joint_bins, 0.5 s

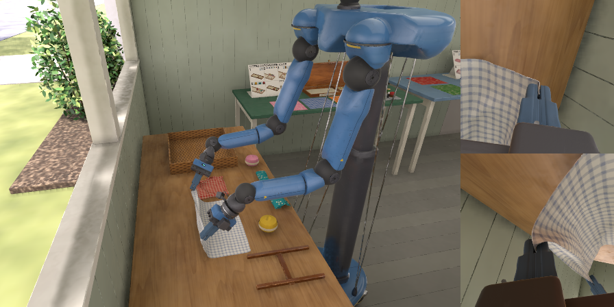R joints -1 13 73 43 -53 87, 628 -81 117, 53 56 -64, -85 34 -41, 2. L joints 3 5 86 2 -47 87, 622 238 117, 70 1 -72, 72 1 70, 2. Torso joints 803. Base. Camera 700 1114 929, -18 -86 -48, -98 21 -2

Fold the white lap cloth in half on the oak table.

128 162 68 137 140 107 8 127 156 81 128 143 128 12 128 128 128 128
